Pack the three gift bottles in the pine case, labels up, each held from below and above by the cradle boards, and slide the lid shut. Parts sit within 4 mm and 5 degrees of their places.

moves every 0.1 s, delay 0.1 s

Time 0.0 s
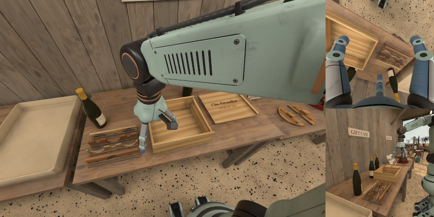C549 R487594305500600500402500481142t500418647i571541647m429541647e547507248

hold
R500501500
Re498494501
R500501500e497488502
Re496483503
Re494482504
Re494480505
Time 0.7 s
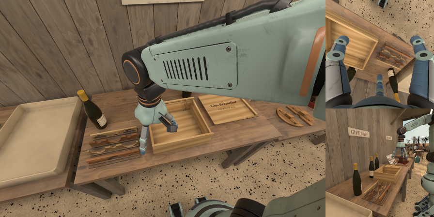C549 R487598306500600500402499481142t500418647i571541647m429541647e546507249

R500500500e494482505
Re495485504
R500500499e496489503
hold
R500500499
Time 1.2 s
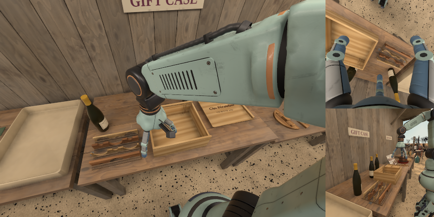C549 R486607306500600500402500481142t500418647i571541647m429541647e543507251

hold
hold
hold
R497495502500504500500t500502500i498499500m502499500
R493492503500510500500t500512500i490494500m510494500
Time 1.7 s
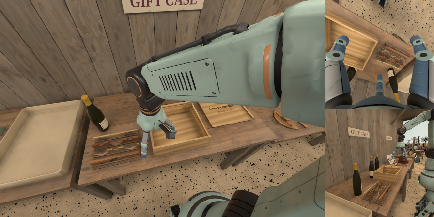C549 R486607306500600500402500481142t500418647i571541647m429541647e543507252

R486495505500514500500i490494500m510494500
R478501508500517500500t500510499i491495499m509495499
R472508511500518500500t500507499i491495499m509495499
R467514512500519500500t500506500i490495500m510495500
R465519513500518500500t500505500i489494500m511494500
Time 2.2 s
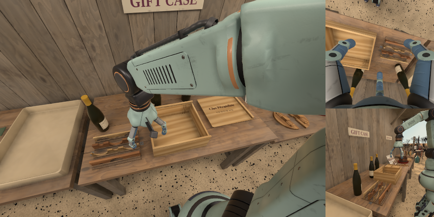C549 R477606310500600500400500508117t500433646i557533647m443533647e537508257

R463522514500518501500t500506500i489494500m511494500
R461524514501519501500t500507500i490494500m510494500
R460527514501519501500t500508500i490494500m510494500
R459529514500518501500t500509500i490494500m510494500
R460530515500518501500t500509500i490494500m510494500
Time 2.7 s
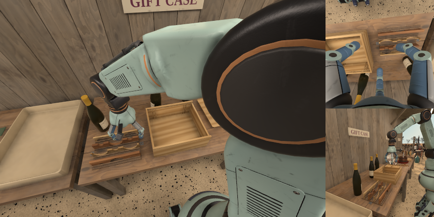C549 R457618317500600500409500542086t500443646i542524647m458524647e518515270

R460531515501518501500t500509500i490494500m510494500
R460532515501518500500t500512500i490494500m510494500
R460534515501519500500t500512500i491494500m509494500
R461534514501518501500t500512500i496497500m504497500
R462535514501518501500t500512500i496498500m504498500
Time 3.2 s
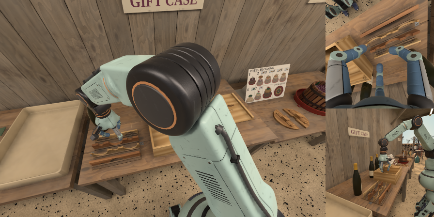C549 R435636325501600500429501570052t500460647i527516647m473516647e498531282

R463535514500518501500t500502500i496498499m504498499
R465536514500519501500t500509497i485492494m515492494
R467537513501519501500t500503499i497498499m503498499
R472536511501518501500t500512496i489494495m511494495
R476534509501517501500t500500502i507504503m493504503
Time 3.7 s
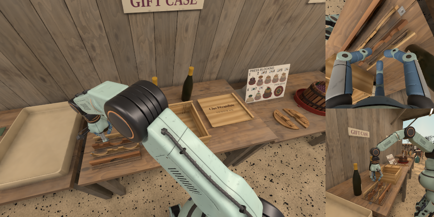C549 R416655331501600499457501590027t500472645i516509644m484509644e481553290

R485526506501513501500t500499502
R493518503501509501500
R498508501500505501500
hold
hold
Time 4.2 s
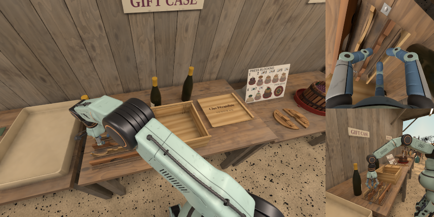C549 R409667334500600500477500597036t500473646i523513646m477513646e475567292

hold
R501508500
R502516499501500500500
R502520499
R501519500t500505500i496498500m504498500
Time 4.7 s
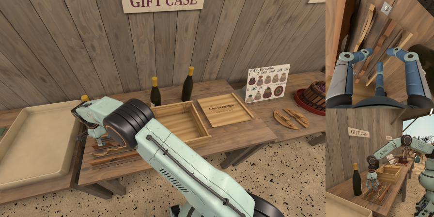C549 R409672334500600500478500597037t500473647i523513646m477513646e475569293

R500517500
R500514500t500505500i496498500m504498500
R500508500t500505500i496497500m504497500
Rt500505500i496497500m504497500
Rt500505500i496497500m504497500
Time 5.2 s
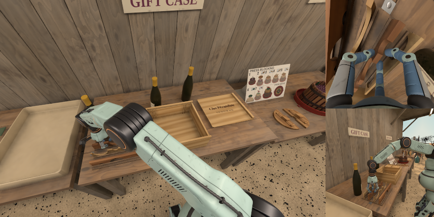C549 R409679334500600500477500597026t500479647i519511647m481511647e474572294

Rt500505500i496498500m504498500
Rt500499500i495497500m501500500
Ri495497500
Rt500499499i495496499
Ri494496499
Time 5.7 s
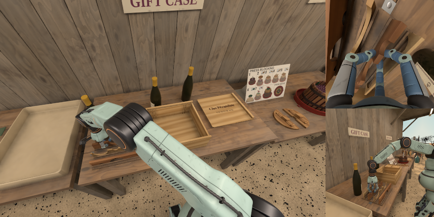C549 R409679334500600500477499597019t500481647i513508647m485509647e474572294

hold
Ri495496500
Ri495496500
Ri498498498m501499499
R500498500t500511495i487492490m513492493
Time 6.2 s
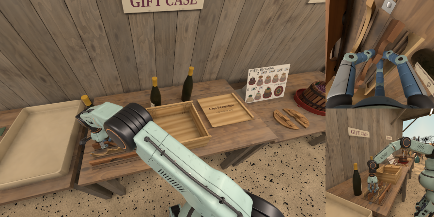C549 R409679334500600501477499597016t500479647i508506648m485509647e474572294

R500488500t500521490i477486481m523486485
R500476500500499500500t500526485i472482474m527484479
R503466500500495500500i476482477m523486481
R507461500500491500500i476482478
R515459501501486499500i476482477
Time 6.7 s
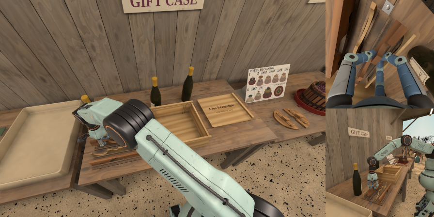C549 R410670334500600501474499597006t500482646i502505644m492505643e476566293

R523461502501483499500m523486482
R529463502501481499500
R533466502501481498500
R536470502501481498500
R538473502501481498500
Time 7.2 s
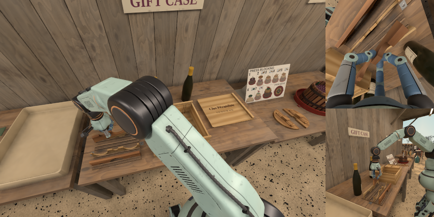C549 R422649335500600503446497584006t500482646i502505644m492505643e486547290

R539476503501481498500
R540479503501482498500
R541481503500482498500
R541483503501481499500
R541486502501481499500
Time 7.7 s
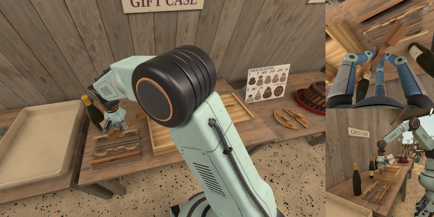C549 R444637336500600505420497560006t500482646i502505644m492505643e502530286

R541488502501481498500
R541491503501481498500
R540493503501482498500
R539496502501482498500
R538499502501481499500
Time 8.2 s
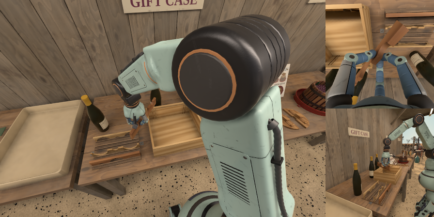C549 R466631338500600508404497528006t500482646i502505644m492505643e516520281

R536504502501481499500
R533509502501481498500
R529516502501481498500
R523522502501482499500
R515524501501486499500
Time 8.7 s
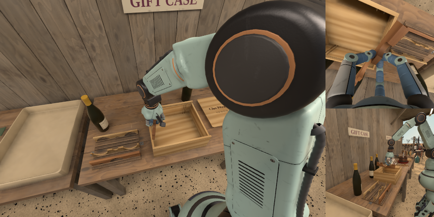C549 R485634339498600509400499493006t500482646i502505644m492505643e525517279

R508521501501490499500
R503513500
hold
hold
hold
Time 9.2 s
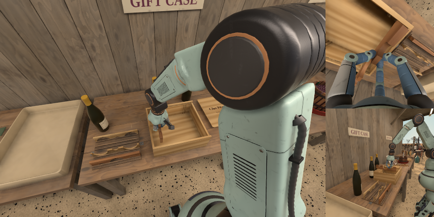C549 R489643340498599510403500478006t500482646i502505644m492505643e525519283

R499501500502498500500
R499503499503497500500
R500504498504497500500
R500504499504497500500
R500505499504497500500
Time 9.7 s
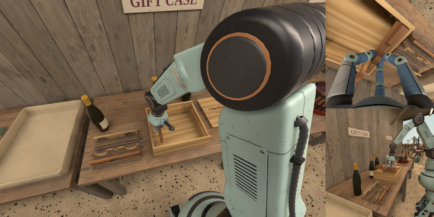C549 R489644339497599514403501475006t500482646i502505644m492505643e524518282

R500506499503498500500
R500507499
R500506500
hold
R501501500
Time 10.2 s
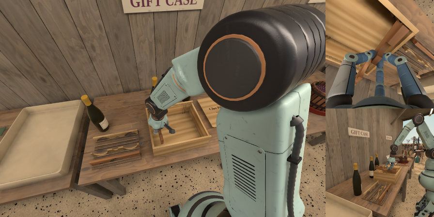C549 R489647339497598517404502472006t500482646i502505644m492505643e523519283

hold
R500500500
hold
R500501500500500499500
R501502501
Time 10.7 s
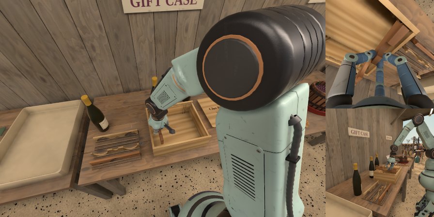C549 R489648339497598517404502472006t500482646i502505644m492505643e523519283

R501504500
R501507500
R500509499
R500509498
R500508498
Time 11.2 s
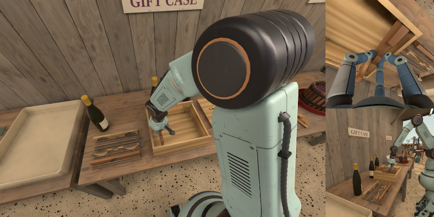C549 R489652339498598517404503472006t500482646i502505644m492505643e522521285

R500508499499500500500
R500509500497500499500
R500510501496500499500
R500508502497500499500
R500506502497500500500
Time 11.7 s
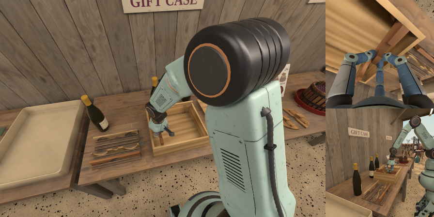C549 R489656339499599513404502472006t500482646i502505644m492505643e520523288

hold
hold
hold
R500512500
R500525500
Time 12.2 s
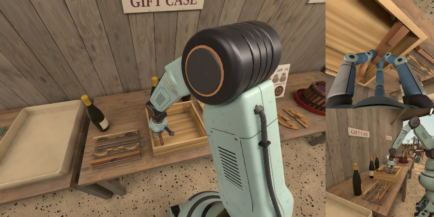C549 R489658339499599511404502471006t500482646i502505644m492505643e519524290

R500532500501499499500
R500533500
R500532500
R500533499t500524487i477482478
R500529499
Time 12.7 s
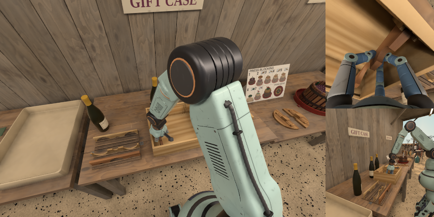C549 R489674340499599512404503471006t500483645i501506644m492505643e513534300

R500520500t500518491i482486484m518489487
R501512500t500506498i493495496m507496497
R501501500t500489503i506507502m495506502
R501495499t500486503i515511502m490509503
R501494499t500490503i516510502m490509503
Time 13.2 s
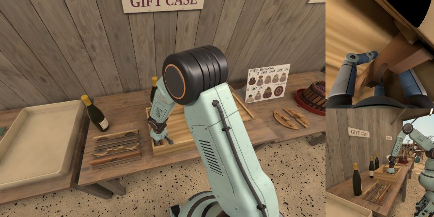C549 R490679339499599512404503471006t500484644i505504644m490504643e512538302

Rm492506502
R500499500i507503502
Rm497502501
hold
R500498500i501500500
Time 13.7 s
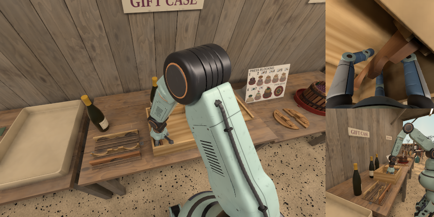C549 R490678339499599512404503471030t500476647i520512647m480511646e512537301

R500487500
R500473500
R500461500
R500455500
R500454500500501500500
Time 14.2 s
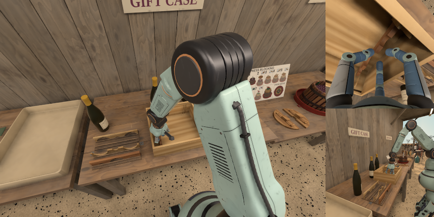C549 R490665339499599512404503471031t500476647i520512647m479512646e516530296

R498458499499504500500i500499500
R493469498499510501500
R486481498499516501500
R480489496499518501500
R475492495499519501500
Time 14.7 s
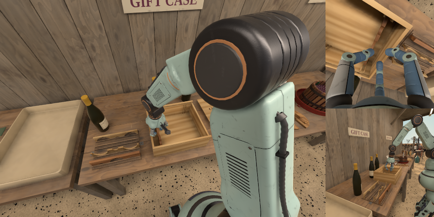C549 R486648338500599511401501488031t500476647i520512647m479512646e521521285

R472494494498519501500
R469495494498519501500
R467497493499518502500
R466498493499518502500
R466500492499519501500
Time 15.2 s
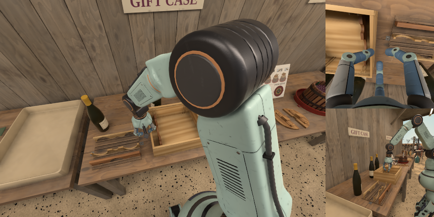C549 R470645334501600508403500523031t500476647i520511647m479512646e514523284

R465501492499519501500
R465503492499518502500
R465504493499519502500
R465505493499519502500
R464506492499519502500
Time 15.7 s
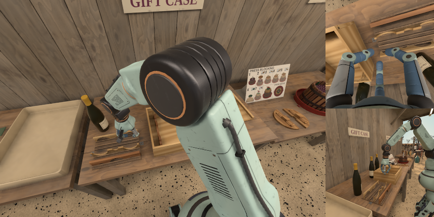C549 R451646330502600506417499555031t500476647i520511647m479512646e504528284

R465508492499518501500
R466509492499518501500
R467511493499519502500
R468514493499519502500
R470517493499519502500
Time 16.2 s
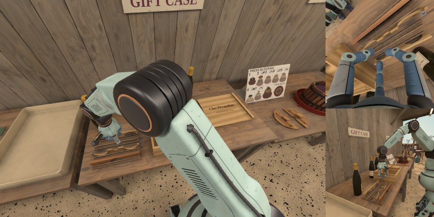C549 R430652325502600503444499583031t500476647i520511647m479512646e490540285

R472519494499518502500
R476524495499518502500
R481527496499517502500
R488525497499514502500
R494520498500510501500
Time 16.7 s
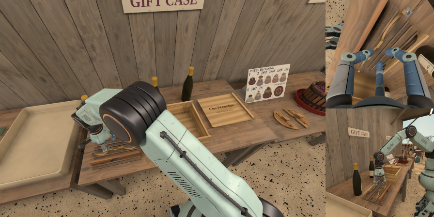C549 R419665322500600500473500596031t500477647i520511647m479512646e481551287

R498511500
R499503500500501501500
hold
R500500500500500500500
hold
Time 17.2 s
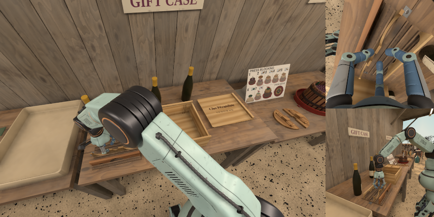C549 R418667322499600500478500597031t500477647i520511647m479512646e480553288

R500500500
R501501500
R500507500
R500515500
R500519500
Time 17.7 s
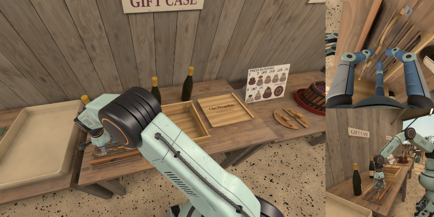C549 R418669322499600500477500597031t500477647i520511647m479512646e479554288

R500518500t500506500i495498500m504498500
R500517500
R500514500t500506500i495497500m504498500
R500508500t500506500i495497500m504498500
Rt500505500i495497500m504498500
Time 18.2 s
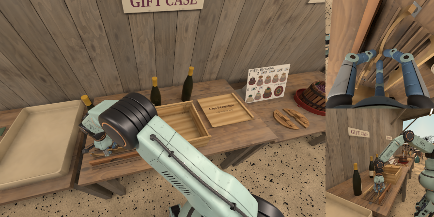C549 R418678322500600500477500597020t500483647i516509647m483510647e477559289

Rt500506500i495497500m504498500
R500500500t500501500i495497500m504497500
Rt500500499i494496499m504497500
Ri494496499m500500499
Ri494495499m499501500
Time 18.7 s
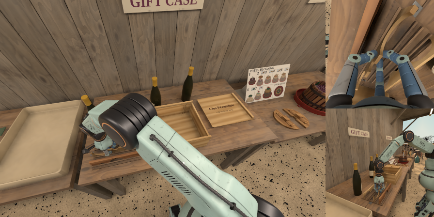C549 R418678322500600500477500597011t500485647i510506648m488507647e477560289

Rt500503499i498498498m502499499
Rt500512495i487491491m514492493
Rt500521488i477485481m525485483
Rt500526483i472481474m527483477
Ri474482476m525484478
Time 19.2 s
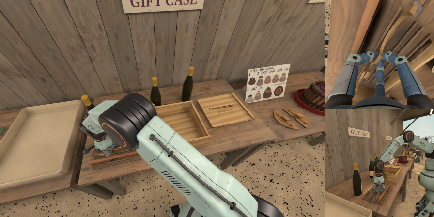C549 R418679322500600500477500597003t500487646i504505645m494505644e477560289

R500498500
R500488500t500525485
R501476501500501500500
R503466501500504500500
R506461502500508500500i474482476m524484479
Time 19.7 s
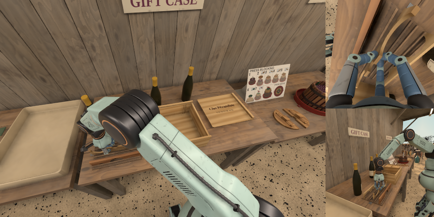C549 R419671322499600500479500598002t500487646i504505645m494505644e478556289

R513456506499512499500
R522454510499516499500
R531457513499518499500
R538464515499519499500
R542470517499519498500
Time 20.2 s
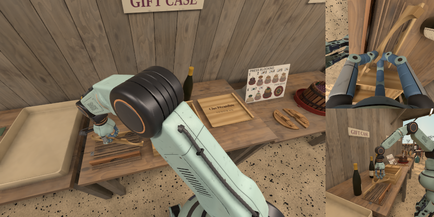C549 R430649327500600499505501600002t500487646i504505645m494505644e489541287

R544474518499519498500
R546478519500519499500
R548481520500518499500
R549484520499518498500
R549486520499518498500
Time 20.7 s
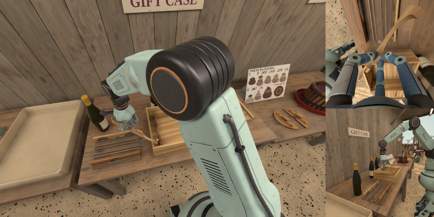C549 R454636337501600498540502592002t500487646i504505645m494505644e506529287

R549489520500517499500
R550490521500517499500
R550492521499517498500
R550494521499517498500
R550496521500517499500
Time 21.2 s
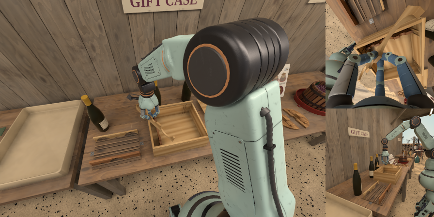C549 R484630350501600496569502572002t500487646i504505645m494505644e522523289

R551497521500517499500
R551499521500516499500
R551501521500516498500
R551503521500516498500
R550504521500516499500
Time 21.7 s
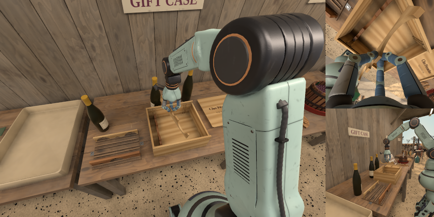C549 R511630361501600495588501547002t500487646i504505645m494505644e532523293

R550507521500517499500
R549510520499516499500
R547515520500512499500
R543520518500508499500
R531522513500504499500
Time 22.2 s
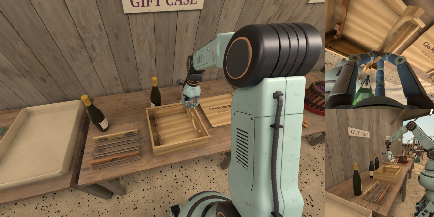C549 R535636371501600494597501525002t500487646i504505645m494505644e540527300

R517520507
R507512502
hold
hold
hold
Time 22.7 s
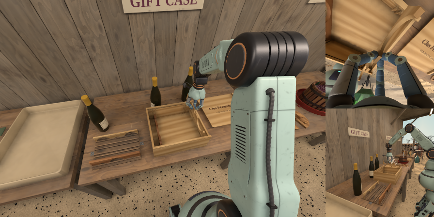C549 R542643374501600494597500523002t500487646i504505645m494505644e544532306

R499500501498500499500
R499501502496500499500
R500502502496500500500
R500501502496500500500
R500501501495500499500
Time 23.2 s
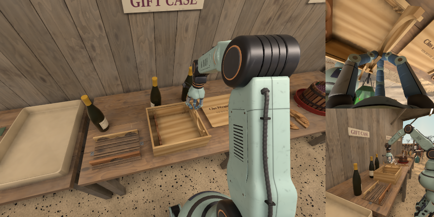C549 R542643375502599489597501523002t500487646i504505645m494505644e544534308

R500502501495500499500
R500501502495500500500
R500501502495500500500
R500502502495500499500
R500502502496499499500
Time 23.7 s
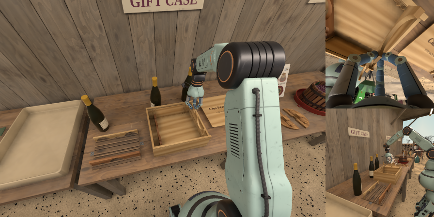C549 R542644375503598480597502523002t500487646i504505645m494505644e543538312

R500503501496499500500
R500503501497500500500
R500505501
R499506500
hold
